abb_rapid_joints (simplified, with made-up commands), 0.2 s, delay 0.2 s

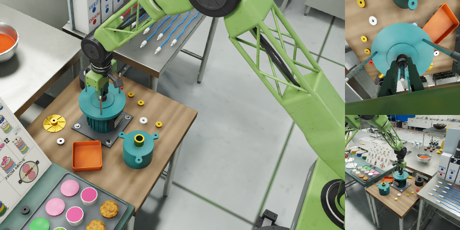R joints 0 48 95 0 37 0, 920 2 162, 0 0 -100, 0 100 0, 23. Torso joints 681. Base. Camera 417 723 1190, 19 -59 -78, -88 -45 12
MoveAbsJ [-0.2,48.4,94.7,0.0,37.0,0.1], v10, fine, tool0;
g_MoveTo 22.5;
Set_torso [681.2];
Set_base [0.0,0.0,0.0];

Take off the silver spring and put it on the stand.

MoveAbsJ [0.0,44.2,93.6,0.0,42.4,-0.1], v300, fine, tool0;
g_MoveTo 0.0;
Set_base [0.0,-0.1,0.0];
